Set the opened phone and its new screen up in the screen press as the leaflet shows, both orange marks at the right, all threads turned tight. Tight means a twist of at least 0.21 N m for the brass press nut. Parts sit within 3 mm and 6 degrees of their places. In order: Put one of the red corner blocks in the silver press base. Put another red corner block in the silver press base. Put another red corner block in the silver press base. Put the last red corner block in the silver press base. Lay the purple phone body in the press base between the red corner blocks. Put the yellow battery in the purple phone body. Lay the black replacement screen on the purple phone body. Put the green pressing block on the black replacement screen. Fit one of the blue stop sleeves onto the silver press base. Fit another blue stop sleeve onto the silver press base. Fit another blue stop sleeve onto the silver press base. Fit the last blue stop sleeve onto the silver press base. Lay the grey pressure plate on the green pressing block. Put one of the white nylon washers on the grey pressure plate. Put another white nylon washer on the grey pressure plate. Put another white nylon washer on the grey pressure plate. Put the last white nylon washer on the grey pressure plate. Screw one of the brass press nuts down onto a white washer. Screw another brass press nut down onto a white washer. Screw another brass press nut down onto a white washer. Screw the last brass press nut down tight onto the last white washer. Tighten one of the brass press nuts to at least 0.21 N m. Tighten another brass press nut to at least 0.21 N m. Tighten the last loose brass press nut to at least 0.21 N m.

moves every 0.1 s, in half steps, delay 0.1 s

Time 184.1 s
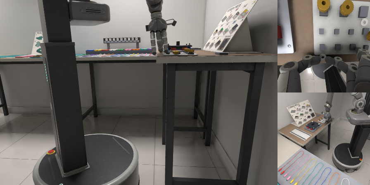C515 R528514516513599491486493401012t500479658i530604672m500514661r470602673e486352530

R500478500
R498482500
hold
R500500500
hold
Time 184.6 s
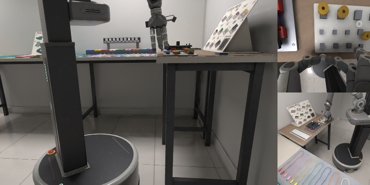C515 R527509516513599491486493401012t500479658i530601673m500514661r470600673e481350531

hold
hold
R502484506500494502500
R505470516500482502500
R514470543500458502500e477482489
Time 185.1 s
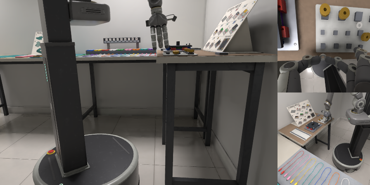C515 R528507517512599491490493401012t500479658i530601673m500514661r470600673e480349531

R522476569500432504500
R527482584498418506500
R527486590496414506500
R527488590496414506500
R527488590498414504500
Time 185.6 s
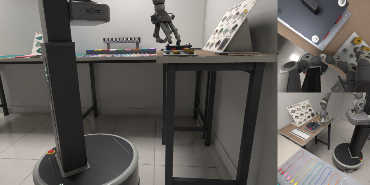C515 R534501538512599497557491418012t500479658i530601673m500514661r470600673e477347530

R527488590498414504500
R527488588496414502500
R527488590494414502500
R527488590494414500500
R525492584496418500500t500503499i500499500m500493496
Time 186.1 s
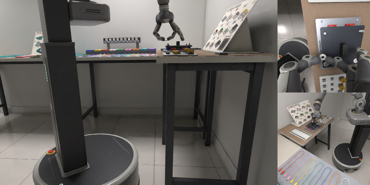C515 R542498563509600501599491489012t500479658i530601673m500514661r470600673e482350532

R522498575496426500500
R515514551498450498500
R508524527500476498500
R503518510502492500500
R500506502502498500500
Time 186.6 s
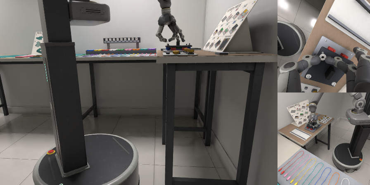C515 R546500578509600503592491537012t500479658i530600674m500514661r470600673e489357535

hold
hold
hold
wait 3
R502502500
R502506502498500500500
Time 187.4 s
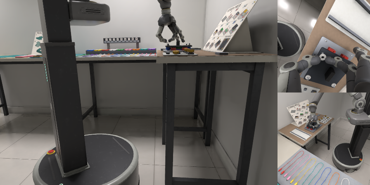C515 R546501578509600503592491537012t500479658i530600674m500514661r470600673e489357535

R502508500
R500510500
R500510500
R500508500
R500510500
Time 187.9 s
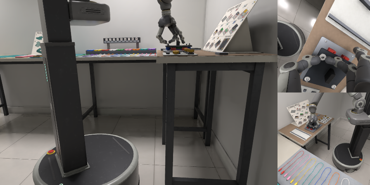C515 R546503578509600503592491537012t500479658i530600674m500514661r470600673e490358536

R500510500
R500510500
R500508500
hold
hold
